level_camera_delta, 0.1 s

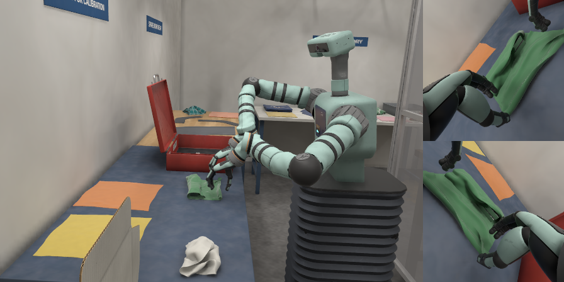R 55 484 1502, -4 100 -1, -99 -4 -14, 41, tips 12 13 104, 18 66 105, 3 66 105. L 48 481 1324, -3 100 1, 98 3 -21, 41, tips 12 -12 105, 18 -66 105, 3 -66 106. Base. Camera 528, 1 23 97, 100 -4 0

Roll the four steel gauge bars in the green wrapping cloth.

R500502499500499500501t500500500i500500500m500499500 L500503500500501500501t500500500i500501500m500501500 B500500500
